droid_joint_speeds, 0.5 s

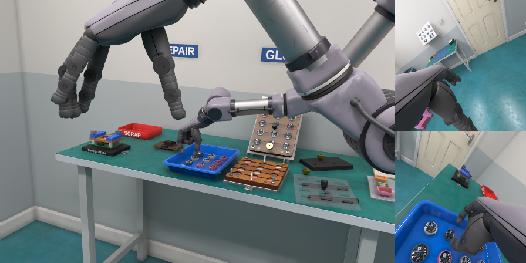R joints 20 19 60 0 -48 31, 567 -497 51, 0 0 -100, 85 -53 0, 21, tips 15 21 124, 23 71 126, 5 43 74, -11 40 66, -27 38 59. L joints 33 -2 107 -2 -103 -1, 579 258 347, 0 0 -100, -100 0 0, 96, tips 15 12 123, 26 -105 124, 5 -106 125, -16 -106 122, -40 -102 103. Torso joints 552. Base. Camera 475 636 421, 6 -97 -25, -100 -7 4

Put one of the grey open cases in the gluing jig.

[0.07, -0.05, -0.29, -0.08, 0.22, 0.04, 0.79, 0.000, 0.003, 0.000, 0.000, -0.004, 0.000, 0.000, 0.000, 0.000, 0.000, 0.000, 0.000, 0.000, 0.000, 0.000, 0.00, 0.00, 0.00, 0.00, 0.00, 0.00, 0.00, 0.000, 0.000, 0.000, 0.000, 0.000, 0.000, 0.000, 0.000, 0.000, 0.000, 0.000, 0.000, 0.000, 0.000, 0.000, 0.000, 0.000, 0.000, 0.000]
